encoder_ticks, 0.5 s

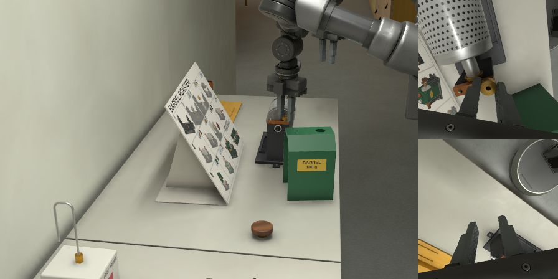R joints 129 39 -119 124 -70 22 110, 442 -270 242, 0 0 -100, -88 48 0, 31. L joints 113 11 -115 109 -64 14 79, 476 93 155, 0 0 -100, -96 29 0, 22. Torso joints 837. Base. Camera 5 1678 754, 38 -84 -38, -91 -41 -3
3511,2486,691,3461,1247,2304,3303,31,3328,2179,738,3290,1322,2210,2952,22,837,0,0,2048

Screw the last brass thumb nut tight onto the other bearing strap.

3511,2487,691,3462,1247,2302,3304,31,3368,2158,673,3299,1396,2224,2206,18,838,0,0,2048
